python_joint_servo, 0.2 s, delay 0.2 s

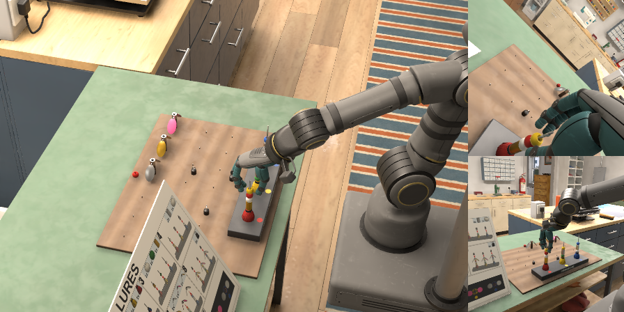R joints -21 -24 7 133 -28 44 54, 367 106 121, 0 0 -100, 98 -18 0, 23, tips 12 21 105, 20 57 106, 5 57 106. Torso joints 448. Base. Camera 171 1218 1232, 15 -72 -67, -97 -23 3
arm.servo_j([-0.358, -0.413, 0.124, 2.326, -0.493, 0.762, 0.943])
arm.gripper.move(0.023)
arm.move_thumb(0.012, 0.021, 0.105)
arm.move_index(0.020, 0.057, 0.106)
arm.move_middle(0.005, 0.057, 0.106)
torso.move(0.448)
base.move(0.000, 0.000, 0.000)

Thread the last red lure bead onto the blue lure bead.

arm.servo_j([-0.339, -0.375, 0.121, 2.150, -0.470, 0.915, 0.929])
arm.gripper.move(0.024)
arm.move_thumb(0.012, 0.020, 0.105)
